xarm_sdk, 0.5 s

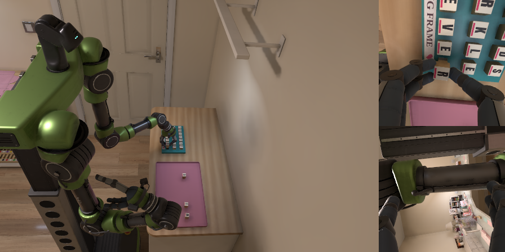R 177 -250 582, -95 29 -11, 10 -4 -99, 126, tips 0 -75 146, 12 74 147, -12 74 147. L 419 442 61, -3 0 -100, 100 0 -3, 17, tips 0 17 144, 12 -17 146, -12 -17 146. Base. Camera 348 -781 1410, 12 71 -69, 99 -7 10
right.set_servo_cartesian([176.7, -249.6, 581.6, -96.2, 0.2, 72.9])
right.set_gripper_position(850)
right.move_thumb(0.0, -74.8, 145.6)
right.move_index(11.5, 73.6, 146.7)
right.move_middle(-11.5, 73.6, 146.7)
left.set_servo_cartesian([419.1, 441.9, 61.1, -178.4, 0.2, 90.2])
left.set_gripper_position(114)
left.move_thumb(0.0, 16.9, 144.3)
left.move_index(11.5, -17.0, 146.1)
left.move_middle(-11.5, -17.3, 146.2)
base.move(0.0, 0.0, 0.0)

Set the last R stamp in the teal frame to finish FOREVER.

right.set_servo_cartesian([176.1, -250.1, 581.6, -96.2, 0.2, 72.9])
left.set_servo_cartesian([418.9, 442.3, 57.4, -177.9, 0.1, 90.2])
left.set_gripper_position(13)
left.move_thumb(0.0, 6.2, 140.6)
left.move_index(11.5, -7.7, 143.2)
left.move_middle(-11.5, -7.9, 143.2)
